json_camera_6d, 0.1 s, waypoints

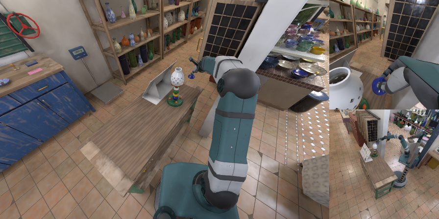R 213 -278 845, -39 29 87, 62 -62 48, 2, tips 15 36 124, 16 61 125, 6 44 63. Base. Head 7 52. Camera 847, 0 -62 -79
{"arm": {"position": [0.213, -0.278, 0.845], "rotation": [-0.678, -0.733, -0.061, 0.622, -0.616, 0.482], "gripper": 0.002, "thumb": [0.015, 0.036, 0.124], "index": [0.016, 0.061, 0.125], "middle": [0.006, 0.044, 0.063]}, "base": [0.000, 0.000, 0.000], "head": [0.119, 0.903]}

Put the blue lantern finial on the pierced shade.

{"arm": {"position": [0.189, -0.320, 0.787], "rotation": [-0.665, -0.746, -0.048, 0.642, -0.603, 0.473], "gripper": 0.000, "thumb": [0.017, 0.049, 0.119], "index": [0.018, 0.048, 0.120], "middle": [0.006, 0.044, 0.063]}, "base": [0.000, 0.000, -0.001], "head": [0.109, 0.902]}
